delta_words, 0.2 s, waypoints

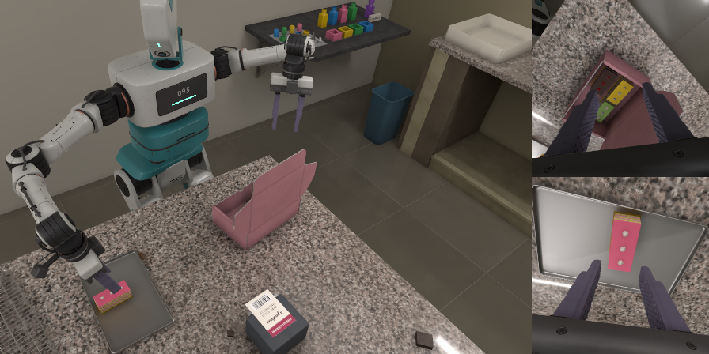R -348 946 623, 21 96 18, -63 -1 77, 52. L 112 782 1119, -5 97 -25, 100 5 -3, 60. Base. Camera 1044, 4 67 74, 100 -6 0

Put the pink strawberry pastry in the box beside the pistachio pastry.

R left 3 down 4 near 3 tipaway 0 L right 0 B500500500
